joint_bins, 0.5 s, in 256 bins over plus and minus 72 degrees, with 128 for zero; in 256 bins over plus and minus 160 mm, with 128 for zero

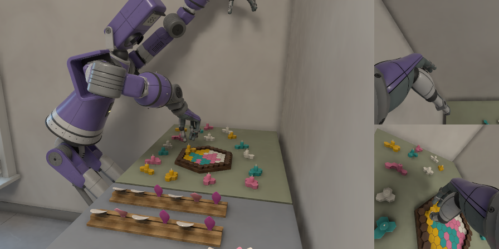R joints 134 69 -119 133 66 -40 26, 420 -152 876, 0 0 -100, 68 73 0, 22, tips 15 28 124, 24 65 126, 6 66 125, -10 40 66. L joints 157 7 -40 29 43 -98 30, 634 136 1399, 22 -21 -95, -96 -22 -17, 96, tips 15 12 123, 21 -106 124, 4 -106 125, -13 -107 122. Torso joints 370. Base. Camera 507 -1271 1251, -8 96 -27, 100 9 1

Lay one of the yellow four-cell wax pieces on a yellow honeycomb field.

116 103 141 136 101 111 175 59 128 128 128 128 128 128 128 128 128 128 128 128 128 128 128 128 128 128 128 255 128 128 128 128 128 128 128 128 128 128 128 128 128 128 128 128
